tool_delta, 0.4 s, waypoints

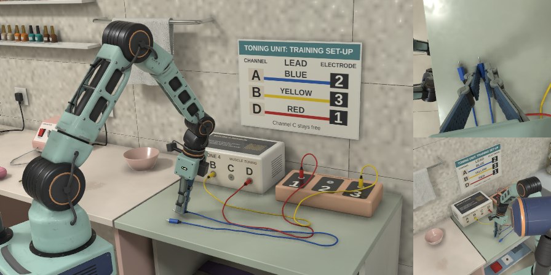R -115 692 1442, -25 96 11, 39 -1 92, 11. Camera 728, -2 31 95, 100 6 0

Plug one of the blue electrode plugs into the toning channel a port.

R523519448494494536489
